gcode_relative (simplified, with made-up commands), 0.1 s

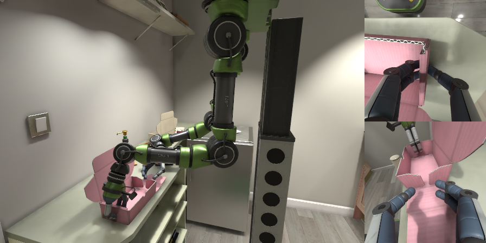R 426 109 58, 7 89 -45, 99 -12 -8, 40, tips 0 -29 145, 12 28 147, -12 28 147. L 432 370 35, 13 -16 -98, 7 99 -15, 3, tips 0 11 144, 12 -10 145, -12 -9 144. Base. Camera -12 924 540, 31 -92 -23, -95 -31 0

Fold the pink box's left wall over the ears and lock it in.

T1 G91 G1 X0.0 Y0.0 Z0.0 A0.0 B0.0 C0.0 S64.8
T1 M100 (thumb) 0.0 -16.0 2.0
T1 M100 (index) 0.0 16.0 2.0
T1 M100 (middle) 0.0 16.0 2.0
T2 G91 G1 X0.0 Y0.0 Z0.0 A0.0 B0.0 C0.0 S0.0
